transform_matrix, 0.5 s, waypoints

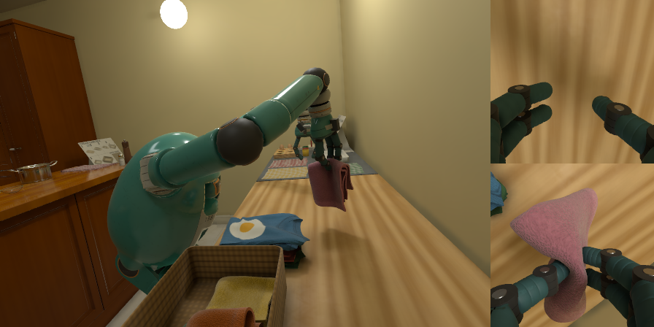R 562 -110 984, 11 17 -98, 53 82 21, 7, tips 0 -10 145, 12 14 146, -12 15 147. L 495 319 936, 0 0 -100, 100 -1 0, 36, tips 0 27 145, 12 -26 147, -12 -26 147. Base. Camera 512 -887 1156, -24 95 -18, 97 22 -12
right matrix: -0.839 0.532 0.113 0.562 0.544 0.821 0.174 -0.110 0.000 0.208 -0.978 0.984; gripper: 0.007; thumb: 0.000 -0.010 0.145; index: 0.012 0.014 0.146; middle: -0.012 0.015 0.147
left matrix: 0.011 1.000 0.000 0.495 1.000 -0.011 0.000 0.319 0.000 0.000 -1.000 0.936; gripper: 0.036; thumb: 0.000 0.027 0.145; index: 0.012 -0.026 0.147; middle: -0.012 -0.026 0.147
base: 0.000 0.000 0.000

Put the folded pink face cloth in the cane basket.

right matrix: -0.645 0.743 0.177 0.565 0.764 0.629 0.145 -0.226 -0.003 0.229 -0.973 0.984; gripper: 0.000; thumb: 0.000 0.006 0.137; index: 0.012 0.002 0.142; middle: -0.012 0.001 0.142
left matrix: 0.011 1.000 -0.001 0.477 1.000 -0.011 0.000 0.332 0.000 -0.001 -1.000 0.948; gripper: 0.037; middle: -0.012 -0.027 0.147
